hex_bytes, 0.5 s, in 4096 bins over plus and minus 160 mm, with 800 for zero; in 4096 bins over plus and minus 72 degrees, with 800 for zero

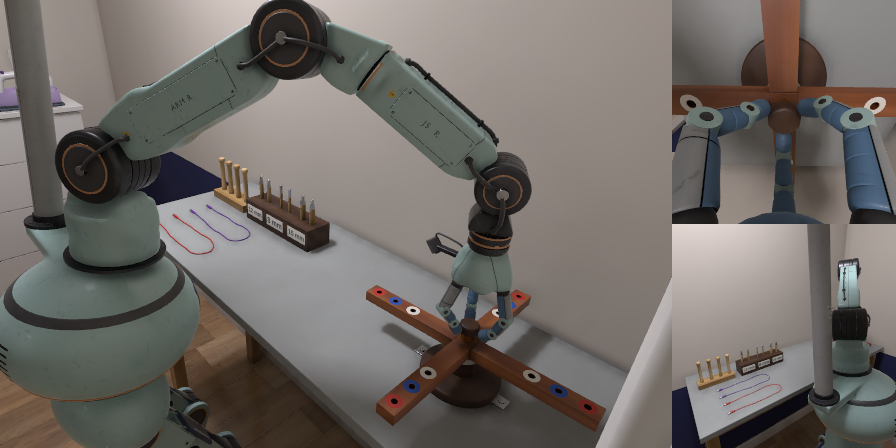R 237 461 566, 0 100 1, 97 0 24, 32, tips 0 -24 145, 21 12 146, -21 12 146. Base. Camera 575, 1 44 90, 100 -3 0

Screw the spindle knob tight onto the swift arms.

8008008007F87FE174C68800800800800800800800800800800800800
